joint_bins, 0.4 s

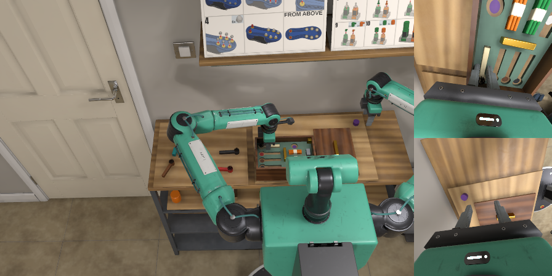R joints 102 51 -104 92 -83 85 -50, 633 -332 156, 0 0 -100, -100 2 0, 53. L joints 101 29 -110 103 96 -73 -19, 558 95 94, 0 0 -100, -100 2 0, 17. Torso joints 588. Base. Camera -534 214 1637, 59 8 -80, 1 -100 -9

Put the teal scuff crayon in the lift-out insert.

128 128 128 128 128 128 128 123 134 130 134 129 135 121 126 39 128 128 128 128
